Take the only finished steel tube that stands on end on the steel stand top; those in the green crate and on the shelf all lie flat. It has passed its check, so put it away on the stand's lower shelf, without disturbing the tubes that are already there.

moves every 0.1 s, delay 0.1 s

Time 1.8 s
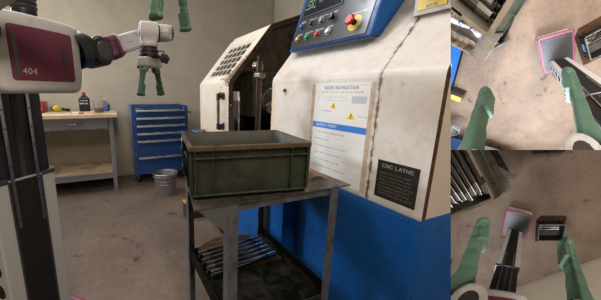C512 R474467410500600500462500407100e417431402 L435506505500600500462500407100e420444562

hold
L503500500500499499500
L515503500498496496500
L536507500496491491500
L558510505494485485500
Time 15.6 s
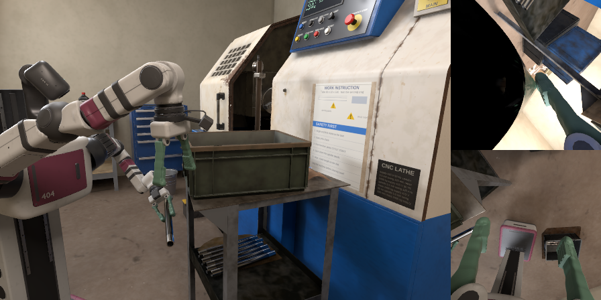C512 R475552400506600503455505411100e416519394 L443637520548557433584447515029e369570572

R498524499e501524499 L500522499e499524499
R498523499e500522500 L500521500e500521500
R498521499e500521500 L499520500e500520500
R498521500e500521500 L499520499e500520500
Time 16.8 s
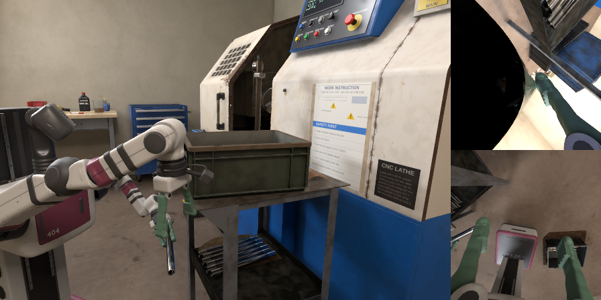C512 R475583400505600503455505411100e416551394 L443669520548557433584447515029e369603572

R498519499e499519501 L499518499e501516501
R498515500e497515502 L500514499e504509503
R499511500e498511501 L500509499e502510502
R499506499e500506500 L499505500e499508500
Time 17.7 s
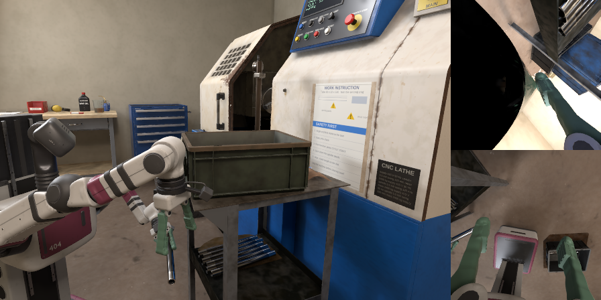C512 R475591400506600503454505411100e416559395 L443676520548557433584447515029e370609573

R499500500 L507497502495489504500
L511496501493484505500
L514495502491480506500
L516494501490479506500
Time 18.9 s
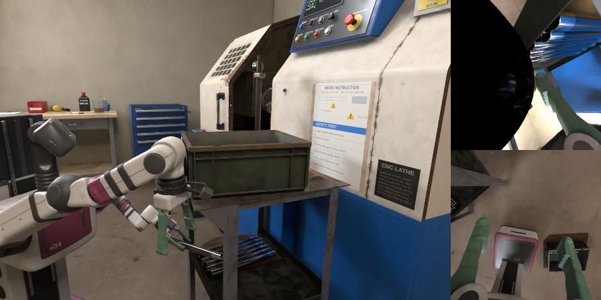C512 R475591400506600503455505411100e416559395 L463670522578555471542488590029e366627566

L528490498490478501500
L537490495491479501500
L546491492492480500500
L550493489494482500500
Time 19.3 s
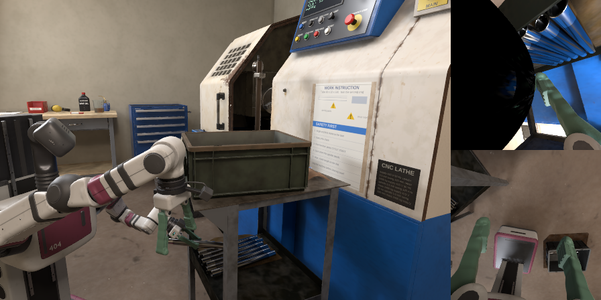C512 R475591400506600503455505411100e416559395 L477667521582556491509504600029e376647555

L551495486496485500500
L551497485497487501500
L551499485498487501500
L550504486500485501500
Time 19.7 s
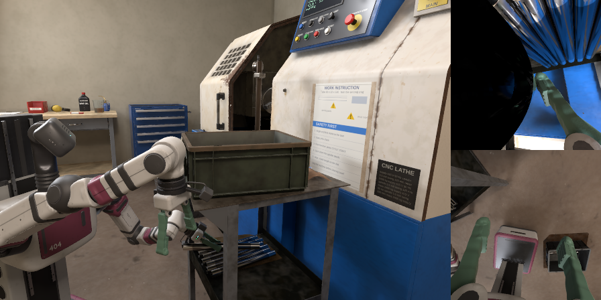C512 R475591400506600502454505411100e416559394 L503667513579560509481511598029e409663527

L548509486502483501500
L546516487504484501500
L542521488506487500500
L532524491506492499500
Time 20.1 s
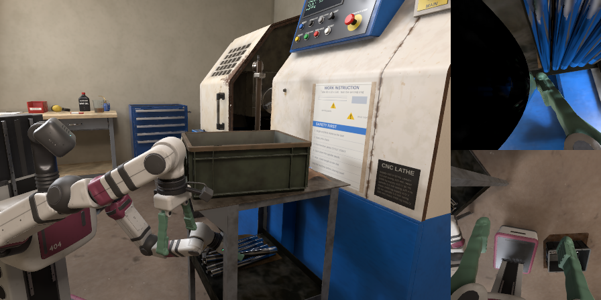C512 R475591400506600503454505411100e416559394 L522674508573562528460506591029e425661509

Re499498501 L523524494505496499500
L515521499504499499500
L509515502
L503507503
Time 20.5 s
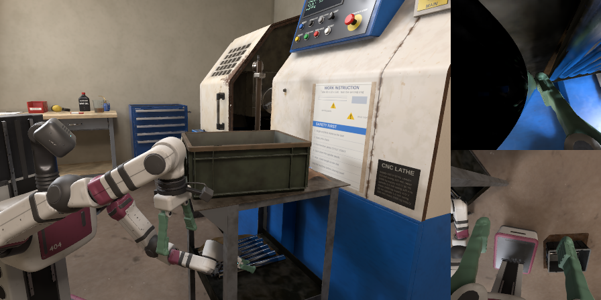C512 R475591400506600503455505411100e416559395 L532685505572559537454501589017e434655498

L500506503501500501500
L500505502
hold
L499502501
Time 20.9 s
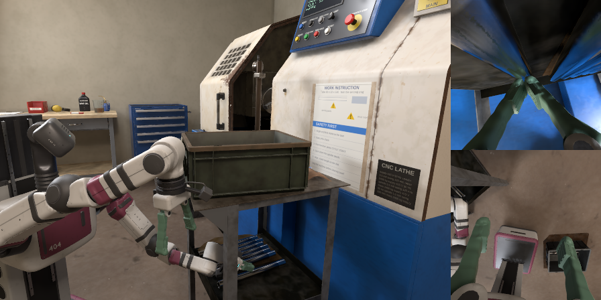C512 R475591400506600503455505411100e416559395 L532686506571559537454500589000e434655498

L499497499500500500540
L497488497500500500540
L491480493500499501540
L480475486499499502540
L471474480498500503540
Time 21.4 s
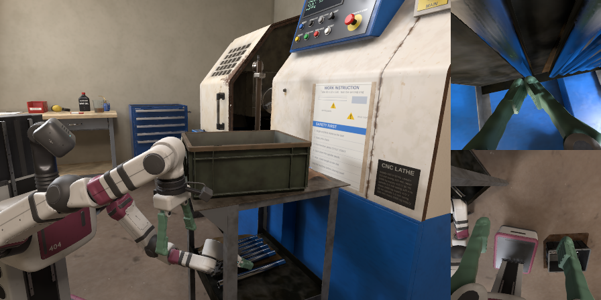C512 R475591400506600503455505411100e416559395 L529680503571560537453501588002e432657497

L464477478497499505540
L461481478496499506536
L459483479496499506500
L458483480496499506500
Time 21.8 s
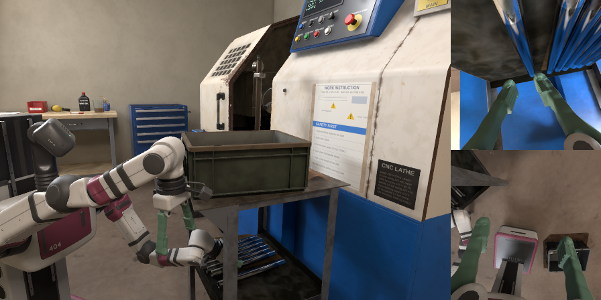C512 R475591400506600503454505411100e416559395 L515671495567566534453502588031e426660492

L458482481495499507500
L461482483495499507500
L469484485496499506500
L479488489498499504500
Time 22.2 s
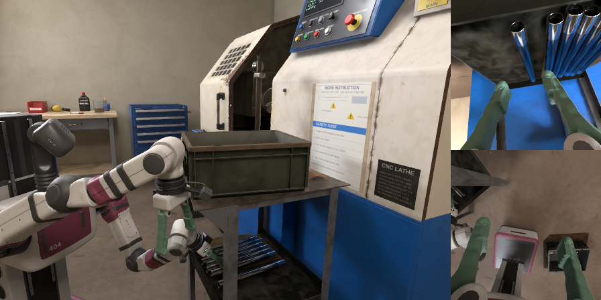C512 R475591400506600503454505411100e416559395 L495662486560575529452504588049e419661480

L490494495499500502500
hold
L500500500
hold
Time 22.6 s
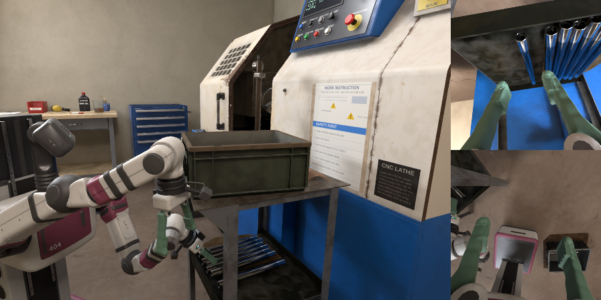C512 R475591400506600503455505411100e416559395 L491660484558577528452504588049e418660478

hold
hold
hold
hold
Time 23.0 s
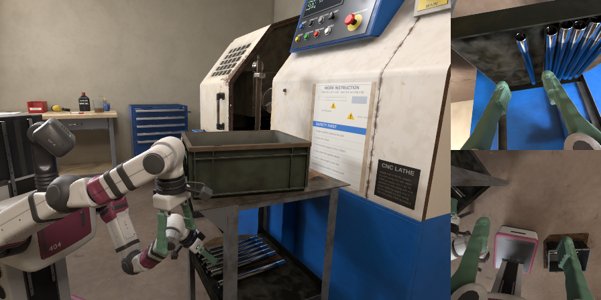C512 R475591400506600503455505411100e416559395 L491660484558577528452504587049e418660478

hold
hold
hold
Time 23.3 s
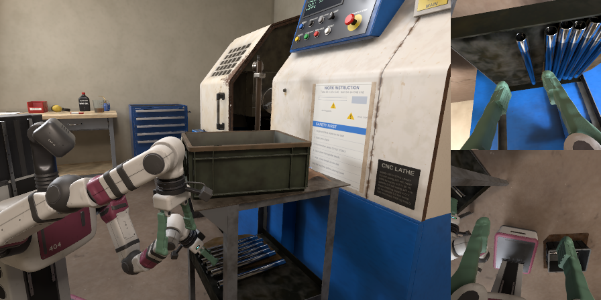C512 R475591400506600503455505411100e416559395 L491660484558577528452504587049e418660478

hold
hold
hold
hold
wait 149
done
